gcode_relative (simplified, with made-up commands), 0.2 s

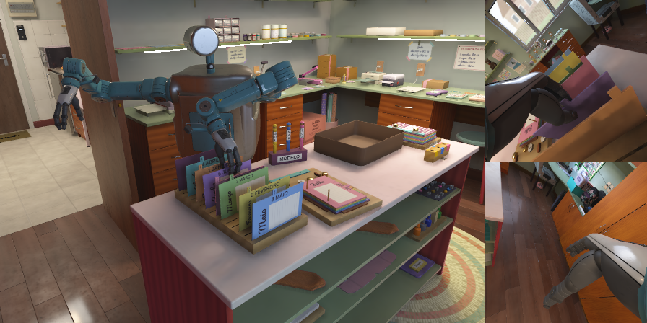R 432 -477 1049, 0 0 -100, 100 0 0, 96, tips 15 -12 123, 21 106 124, 4 106 125. L 571 167 936, 8 9 -99, -65 -75 -12, 18, tips 15 -31 125, 21 -63 125, 4 -63 125. Base. Camera 1562 395 1385, -91 -17 -38, -17 99 -3

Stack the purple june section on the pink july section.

T2 G91 G1 X0.0 Y0.0 Z0.0 A0.0 B0.0 C0.0 S12.9
T2 M100 (thumb) 0.1 -5.4 0.0
T2 M100 (index) 0.0 3.7 0.0
T2 M100 (middle) 0.0 4.1 0.0
